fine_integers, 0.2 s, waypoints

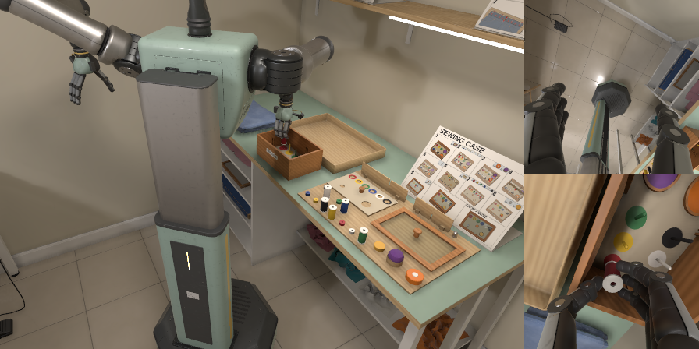R 612 -149 92, 2 -1 -100, -97 22 -2, 25, tips 0 -20 145, 23 15 146, 0 22 148, -23 15 146. L 197 527 369, 1 0 -100, 90 -43 1, 126, tips 0 76 145, 23 -74 147, 0 -74 147, -23 -74 147. Base. Camera -934 -436 917, 80 20 -56, 26 -97 2
61163,-14949,9213,-19495,24507,-241,2464,0,-2032,14485,2303,1536,14629,0,2202,14762,-2303,1536,14628,19733,52747,36935,26523,16715,56,12610,0,7572,14487,2303,-7406,14655,0,-7406,14655,-2303,-7406,14655,0,0,0

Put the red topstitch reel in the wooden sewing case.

61084,-15007,7649,-18846,23783,-1832,1105,0,-1590,14423,2303,1525,14633,0,1476,14626,-2303,1526,14633,19842,52706,36931,26564,16689,142,12610,0,7572,14487,2303,-7406,14655,0,-7406,14655,-2303,-7406,14655,-23,32,11
